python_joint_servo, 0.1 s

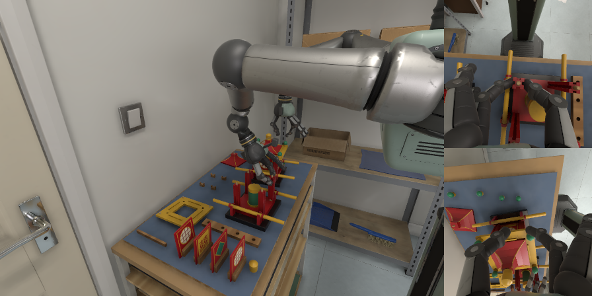R joints 120 59 -125 114 -75 9 -39, 472 -345 192, 1 0 -100, -100 0 -1, 26, tips 0 -23 145, 23 102 129, 0 21 147, -23 103 129. L joints 100 2 -120 82 -65 45 79, 413 -19 132, -53 -4 -85, 0 100 -5, 11, tips 0 16 144, 23 -77 146, 0 -13 146, -23 -77 145. Torso joints 791. Base. Camera 188 670 556, 48 -79 -39, -86 -51 -5
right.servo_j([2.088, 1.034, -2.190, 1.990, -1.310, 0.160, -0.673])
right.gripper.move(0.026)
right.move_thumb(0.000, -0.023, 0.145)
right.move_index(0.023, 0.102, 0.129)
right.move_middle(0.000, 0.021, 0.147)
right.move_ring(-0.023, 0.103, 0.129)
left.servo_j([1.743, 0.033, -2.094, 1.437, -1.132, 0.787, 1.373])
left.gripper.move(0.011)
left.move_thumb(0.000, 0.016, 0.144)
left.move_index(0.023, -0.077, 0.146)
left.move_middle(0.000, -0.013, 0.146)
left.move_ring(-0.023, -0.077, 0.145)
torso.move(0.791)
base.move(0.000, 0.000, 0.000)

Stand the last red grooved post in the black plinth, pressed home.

right.move_index(0.023, 0.102, 0.130)
left.servo_j([1.732, 0.030, -2.100, 1.428, -1.128, 0.781, 1.368])
left.gripper.move(0.000)
left.move_thumb(0.000, 0.003, 0.140)
left.move_index(0.023, -0.076, 0.146)
left.move_middle(0.000, 0.007, 0.137)
left.move_ring(-0.023, -0.078, 0.145)
